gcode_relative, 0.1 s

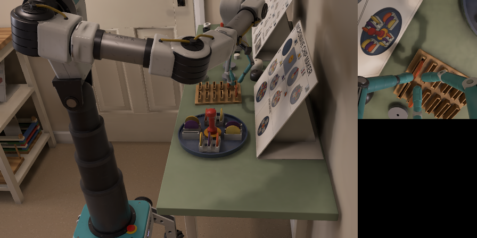R 519 173 941, 0 14 -99, -100 -1 -1, 16, tips 0 -15 199, 12 7 199, -12 7 200. Base. Camera 498 -1119 1680, -12 81 -57, 99 9 -9

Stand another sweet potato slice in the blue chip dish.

G91 G1 X-0.1 Y0.2 Z-8.0 A0.0 B0.0 C0.0 S15.9
